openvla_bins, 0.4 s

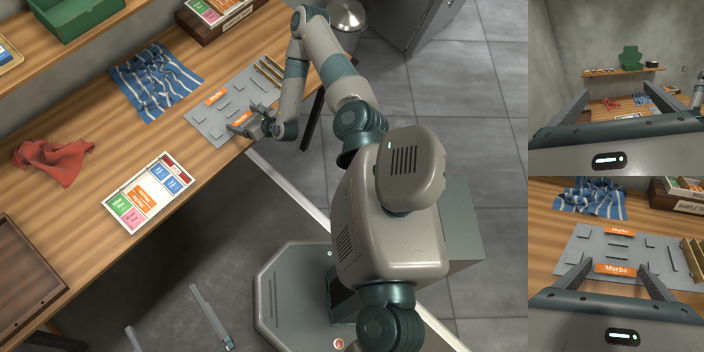R -84 -215 1689, -60 -26 76, 70 -63 34, 109. L -190 257 866, -55 -75 36, 83 -53 18, 128. Base. Camera 1496, 8 -40 -91

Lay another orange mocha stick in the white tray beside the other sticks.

128 128 128 128 128 128 206 128 128 128 128 128 128 255 128 128 128
